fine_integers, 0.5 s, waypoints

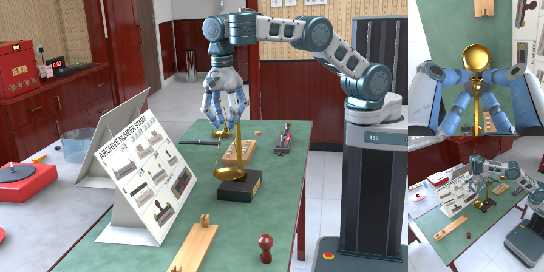R 484 -425 1039, 0 1 -100, -72 -69 -1, 36, tips 0 -27 157, 27 0 157, 0 28 157, -27 0 157. Base. Camera 1637 -58 1413, -88 -34 -33, -33 94 -7
48444,-42513,103876,-28762,12328,-2,3586,0,-2735,15697,2715,0,15702,0,2751,15711,-2740,0,15676,0,0,0

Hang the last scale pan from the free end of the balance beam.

47303,-43876,108361,-28935,12387,-129,3606,0,-2773,15699,2811,0,15702,0,2767,15707,-2712,0,15773,-11,0,-1
